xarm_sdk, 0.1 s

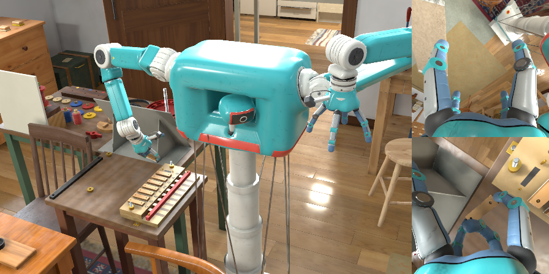R -87 -469 82, -46 11 -88, 86 -20 -47, 71, tips 0 -102 103, 39 0 125, 0 -17 79, -38 0 125. L 269 379 559, 0 0 -100, 1 -100 0, 126, tips 0 73 123, 73 0 123, 0 -73 123, -73 0 123. Base. Camera 1318 573 1162, -76 -41 -50, -45 89 -6
right.set_servo_cartesian([-86.8, -469.0, 81.9, -151.8, 0.1, 76.8])
right.set_gripper_position(479)
right.move_thumb(0.0, -101.5, 103.0)
right.move_index(38.8, 0.0, 125.4)
right.move_middle(0.0, -17.1, 79.0)
right.move_ring(-37.9, 0.0, 124.9)
left.set_servo_cartesian([269.3, 379.2, 559.0, -179.7, -0.2, 0.4])
left.set_gripper_position(850)
left.move_thumb(0.0, 72.7, 123.1)
left.move_index(72.8, 0.0, 123.1)
left.move_middle(0.0, -72.8, 123.1)
left.move_ring(-72.8, 0.0, 123.1)
base.move(0.0, 0.0, 0.0)

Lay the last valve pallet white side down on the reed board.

right.set_servo_cartesian([-76.2, -433.9, 95.2, -151.8, 0.1, 82.8])
right.move_thumb(0.0, -101.2, 102.4)
right.move_index(24.6, 0.0, 123.1)
right.move_middle(0.0, -17.1, 78.9)
right.move_ring(-23.7, 0.0, 122.3)
left.set_servo_cartesian([269.2, 379.1, 559.0, -179.7, -0.3, 0.4])
base.move(0.2, 0.0, 0.0)
